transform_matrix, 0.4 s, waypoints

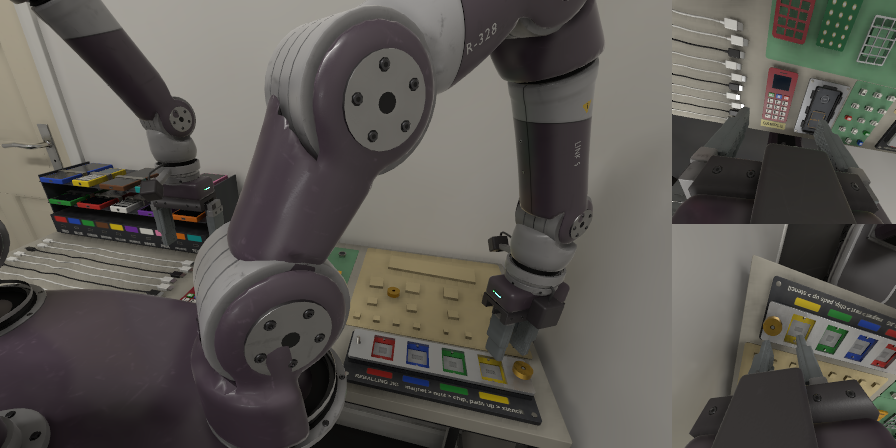R 282 -469 57, 0 0 -100, -45 89 0, 34. L 332 92 144, 0 0 -100, 0 -100 0, 94. Base. Camera -128 -286 438, 88 19 -44, 22 -98 1
right matrix: -0.891 -0.454 -0.003 0.282 -0.454 0.891 0.003 -0.469 0.001 0.004 -1.000 0.057; gripper: 0.034
left matrix: 1.000 0.000 -0.002 0.332 0.000 -1.000 0.002 0.092 -0.002 -0.002 -1.000 0.144; gripper: 0.094
base: 0.000 0.000 0.000

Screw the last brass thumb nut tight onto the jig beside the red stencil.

right matrix: -0.468 -0.883 -0.002 0.317 -0.883 0.468 0.011 -0.428 -0.009 0.007 -1.000 0.057
left matrix: 1.000 0.000 -0.001 0.332 0.000 -1.000 0.001 0.092 -0.001 -0.001 -1.000 0.144
